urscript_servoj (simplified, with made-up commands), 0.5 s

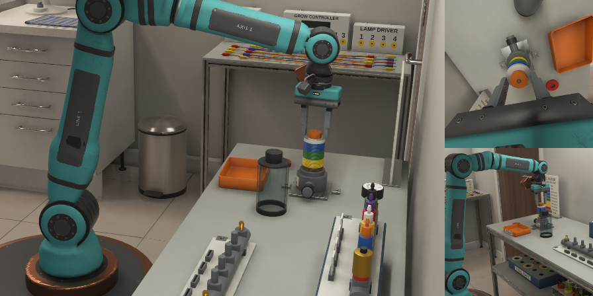R joints -18 6 96 0 78 -76, 687 202 164, -1 0 -100, -100 -6 1, 46. Camera 1161 -1556 767, -36 87 -34, 92 39 2
servoj([-0.3124, 0.1115, 1.6787, -0.0002, 1.3537, -1.3205])
rq_move(148)

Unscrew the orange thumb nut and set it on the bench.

servoj([-0.3111, 0.1100, 1.6802, 0.0034, 1.3477, -0.1208])
